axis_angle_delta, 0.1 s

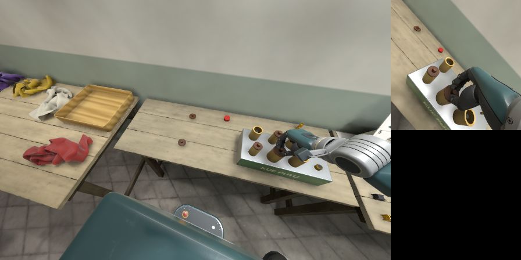R 450 -208 163, 3 2 -100, 91 42 3, 12, tips 15 32 124, 24 58 125, 6 61 125, -9 42 57, -22 41 52. Base. Camera 119 21 618, 53 21 -82, 36 -93 0

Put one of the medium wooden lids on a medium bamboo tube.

position: 0.0 0.0 0.0; gripper: 2.4; thumb: 0.0 -0.6 0.1; index: 0.0 0.8 0.0; middle: 0.0 0.4 0.0; ring: 0.0 -0.1 0.4; little: 0.1 -0.1 0.3
base: 0.0 0.0 0.0
